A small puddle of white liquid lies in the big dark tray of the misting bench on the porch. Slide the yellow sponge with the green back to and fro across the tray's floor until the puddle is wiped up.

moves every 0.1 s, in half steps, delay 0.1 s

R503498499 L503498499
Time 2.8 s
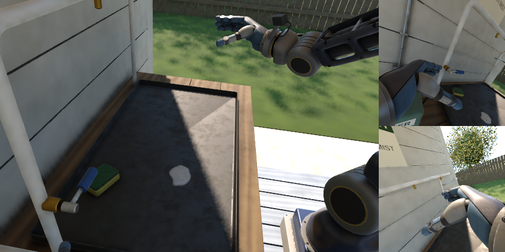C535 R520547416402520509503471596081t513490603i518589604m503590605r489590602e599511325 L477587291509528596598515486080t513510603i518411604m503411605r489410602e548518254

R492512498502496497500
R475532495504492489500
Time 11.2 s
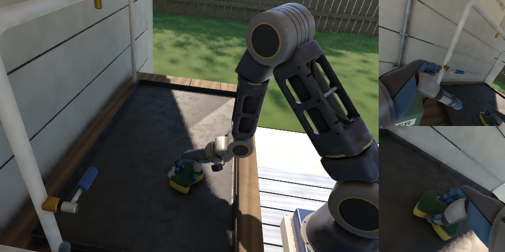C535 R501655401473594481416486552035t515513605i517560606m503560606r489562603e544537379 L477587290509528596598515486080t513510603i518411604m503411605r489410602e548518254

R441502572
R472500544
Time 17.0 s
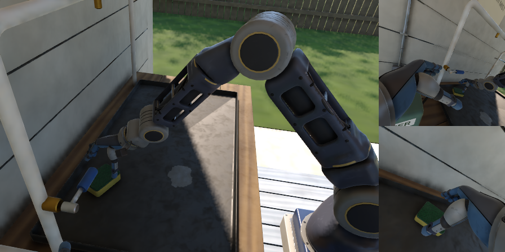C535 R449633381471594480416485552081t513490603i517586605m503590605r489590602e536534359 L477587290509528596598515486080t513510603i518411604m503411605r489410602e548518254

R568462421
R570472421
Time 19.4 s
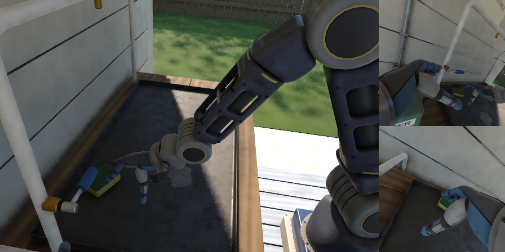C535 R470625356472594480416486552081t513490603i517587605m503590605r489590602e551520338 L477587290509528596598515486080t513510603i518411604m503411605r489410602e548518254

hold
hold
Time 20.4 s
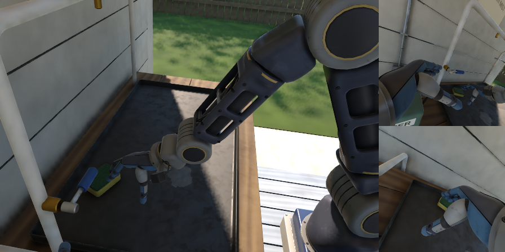C535 R470625356472594480416486552081t513490603i517588605m503590605r489590602e551520338 L477587290509528596598515486080t513510603i518411604m503411605r489410602e548518254

hold
hold
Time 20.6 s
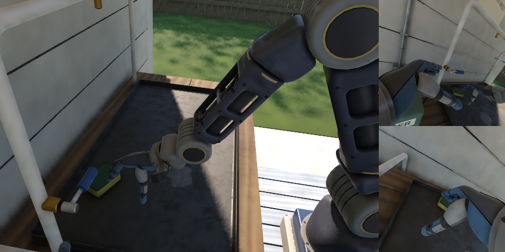C535 R470625356472594480416486552081t513490603i517588605m503590605r489590602e551520338 L477587290509528596598515486080t513510603i518411604m503411605r489410602e548518254

hold
hold
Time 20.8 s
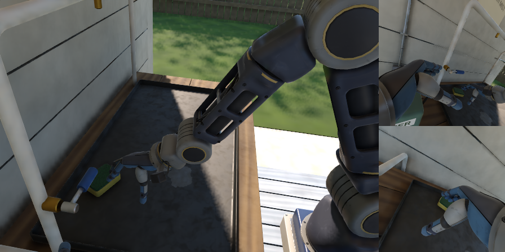C535 R470625356472594480416486552081t513490603i517588605m503590605r489590602e551520338 L477587290509528596598515486080t513510603i518411604m503411605r489410602e548518254

hold
hold
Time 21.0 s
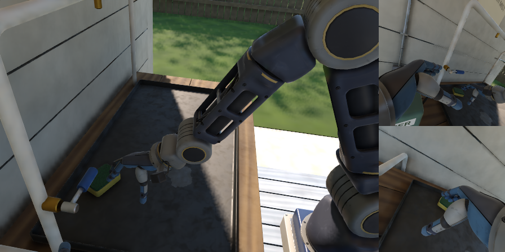C535 R470625356472594480416486552081t513490603i517588605m503590605r489590602e551520338 L477587290509528596598515486080t513510603i518411604m503411605r489410602e548518254

hold
hold
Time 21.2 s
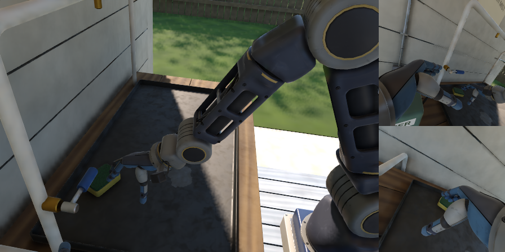C535 R470625356472594480416486552081t513490603i517588605m503590605r489590602e551520338 L477587290509528596598515486080t513510603i518411604m503411605r489410602e548518254

hold
hold
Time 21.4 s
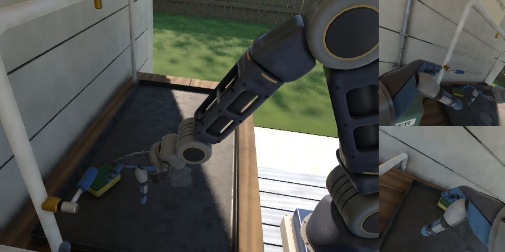C535 R470625356472594480416486552081t513490603i517588605m503590605r489590602e551520338 L477587290509528596598515486080t513510603i518411604m503411605r489410602e548518254

hold
hold
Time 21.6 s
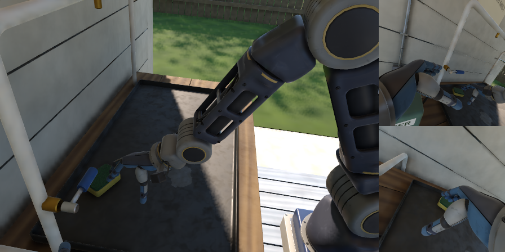C535 R470625356472594480416486552081t513490603i517588605m503590605r489590602e551520338 L477587290509528596598515486080t513510603i518411604m503411605r489410602e548518254

hold
hold
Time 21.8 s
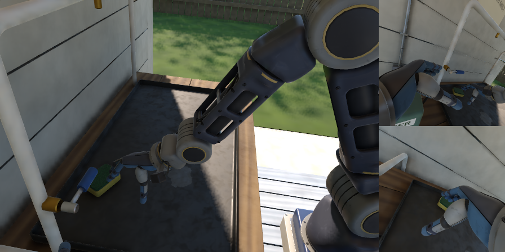C535 R470625356472594480416486552081t513490603i517588605m503590605r489590602e551520338 L477587290509528596598515486080t513510603i518411604m503411605r489410602e548518254

hold
hold
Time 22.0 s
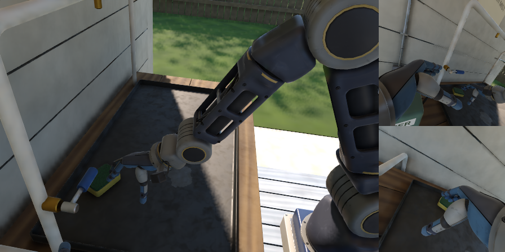C535 R470625356472594480416486552081t513490603i517588605m503590605r489590602e551520338 L477587290509528596598515486080t513510603i518411604m503411605r489410602e548518254

hold
hold
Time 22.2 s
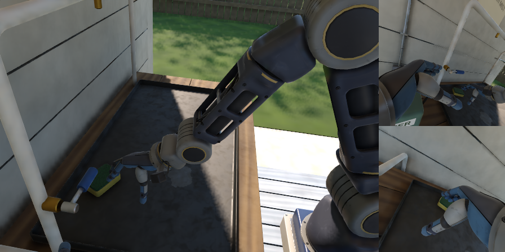C535 R470625356472594480416486552081t513490603i517588605m503590605r489590602e551520338 L477587290509528596598515486080t513510603i518411604m503411605r489410602e548518254

hold
hold
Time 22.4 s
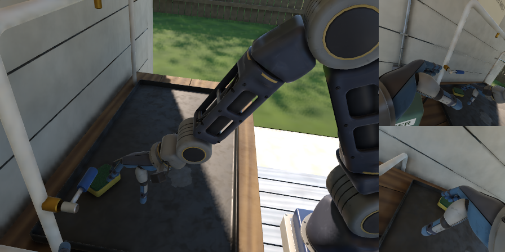C535 R470625356472594480416486552081t513490603i517588605m503590605r489590602e551520338 L477587290509528596598515486080t513510603i518411604m503411605r489410602e548518254

hold
hold
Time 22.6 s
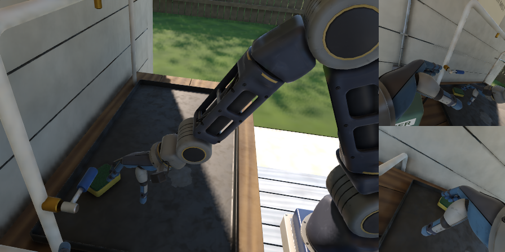C535 R470625356472594480416486552081t513490603i517588605m503590605r489590602e551520338 L477587290509528596598515486080t513510603i518411604m503411605r489410602e548518254

hold
hold
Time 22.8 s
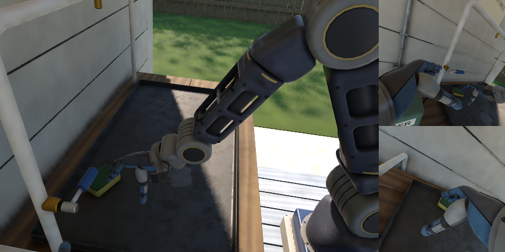C535 R470625356472594480416486552081t513490603i517588605m503590605r489590602e551520338 L477587290509528596598515486080t513510603i518411604m503411605r489410602e548518254

hold
hold
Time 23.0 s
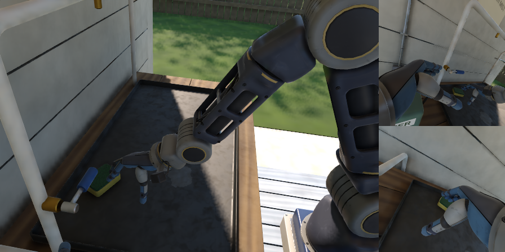C535 R470625356472594480416486552081t513490603i517588605m503590605r489590602e551520338 L477587290509528596598515486080t513510603i518411604m503411605r489410602e548518254

hold
hold
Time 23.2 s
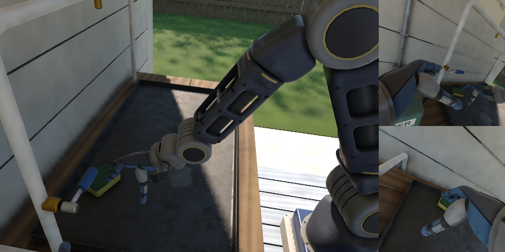C535 R470625356472594480416486552081t513490603i517588605m503590605r489590602e551520338 L477587290509528596598515486080t513510603i518411604m503411605r489410602e548518254

hold
hold
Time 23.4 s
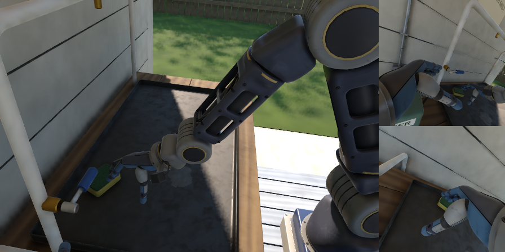C535 R470625356472594480416486552081t513490603i517588605m503590605r489590602e551520338 L477587290509528596598515486080t513510603i518411604m503411605r489410602e548518254

hold
hold
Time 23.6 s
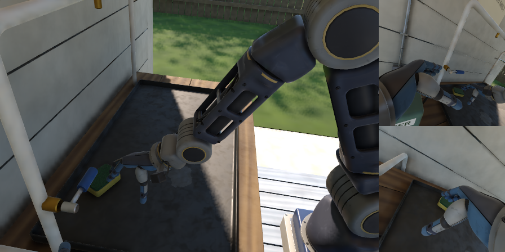C535 R470625356472594480416486552081t513490603i517588605m503590605r489590602e551520338 L477587290509528596598515486080t513510603i518411604m503411605r489410602e548518254

done
